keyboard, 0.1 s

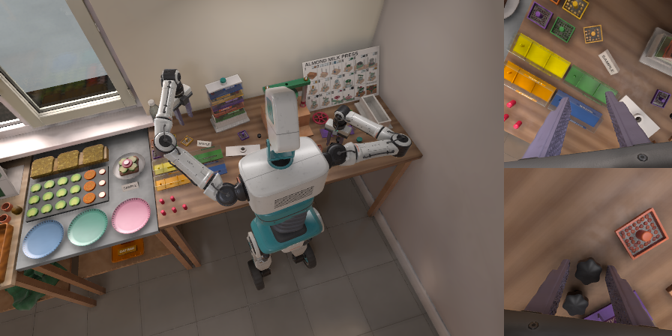R 383 1363 1019, 1 100 0, -83 1 56, 54. L -384 1083 1000, 0 100 0, 57 0 82, 53. Base. Camera 1391, -5 84 54, 100 5 0

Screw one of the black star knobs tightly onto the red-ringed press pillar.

-
